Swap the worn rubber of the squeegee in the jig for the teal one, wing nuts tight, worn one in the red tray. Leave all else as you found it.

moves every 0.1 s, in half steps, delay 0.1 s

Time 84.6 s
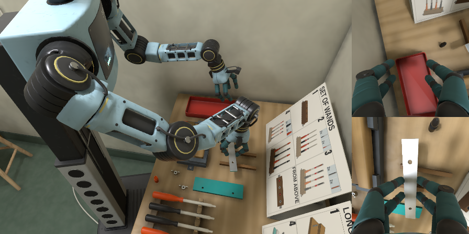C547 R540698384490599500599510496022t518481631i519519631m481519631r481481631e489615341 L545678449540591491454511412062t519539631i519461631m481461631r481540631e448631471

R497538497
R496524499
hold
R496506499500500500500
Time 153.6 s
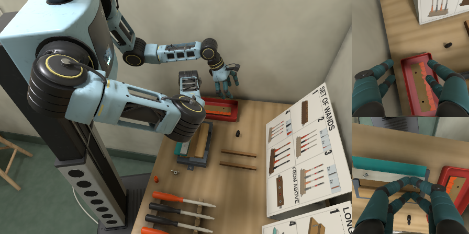C547 R501689420501600501486499599000t518492630i519506630m481508630r481494630e496606349 L547678454544589490455512411066t519541631i519459631m481459631r481541631e447632469

R494498500498346499500
R496498499500346500500
R499500497500348500500r500503499e514472514
R499498497500348500500m500496499
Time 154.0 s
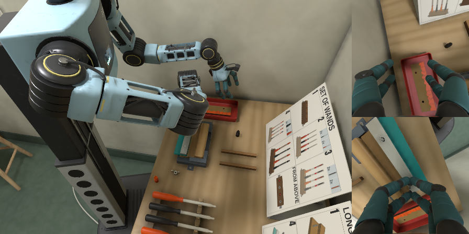C547 R501689421500600501414500551000t518492630i519506630m481508630r481494630e498602351 L547678454544589490455512411066t519541631i519459631m481459631r481541631e447632469

R499498497498348499500t500502500
R496508499498382499500
R498526499498448499500i500497499
R498532499500524500500t500503499
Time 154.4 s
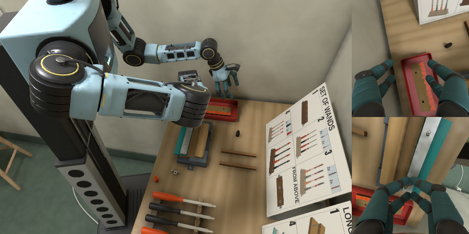C547 R501690421500600500401500484000t518493631i519506630m481507631r481494630e498600353 L547678454544589490455512411066t519541631i519459631m481459631r481541631e447632469

R499522497500590500500
R499508497502628501500e490520494
R499502497500648500500t500502499e490518492
R499502497500654500500
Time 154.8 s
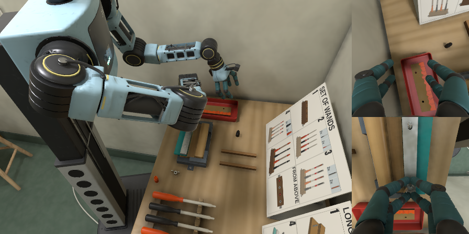C547 R501693421500600500410500544000t518493631i519506630m481507631r481494630e496603352 L547678454544589490455512411066t519541631i519459631m481459631r481541631e447632469

R499502497500654500500
R499502497500654500500
R500500500500656500500e484526491
R502500501500656500500
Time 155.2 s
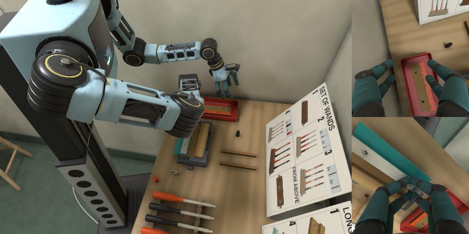C547 R501693421500600500467500594000t518493631i519506630m481507631r481494630e494607351 L547678454544589490455512411066t519541631i519459631m481459631r481541631e447632469

R504500501501656498500
R507500499501654498500m500497498e483524493
R509500495501654498500
R509500493503644499500
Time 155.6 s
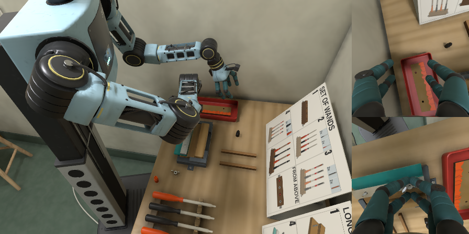C547 R502693421500600500563500578000t518493631i519505630m481507630r481494630e491612350 L547678454544589490455512411066t519541631i519459631m481459631r481541631e447632469

R506500490502624501500
R504494491500564500500t500502499m500497499
R499482493500478500500i500498499e513486494
R494474498501404498500e527470498
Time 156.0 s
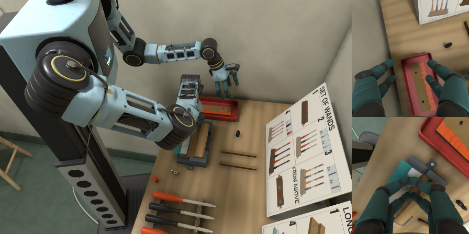C547 R503693420500600500590500543000t518493631i519506630m481508630r481494630e489614348 L547678454544589490455512411066t519541631i519459631m481459631r481541631e447632469

R492474499501364498500e530462499
R491482501500350500500
R491490501498346499500
R493494501498346499500
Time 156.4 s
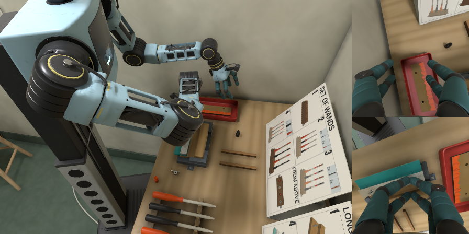C547 R502689420501600501541499591000t518493630i519506630m481508630r481494630e493610348 L547678454544589490455512411066t519541631i519459631m481459631r481541631e447632469

R491498501498346499500m500496499
R493498501499346502500e518470514
R496498500500346500500
R498498499500346500500
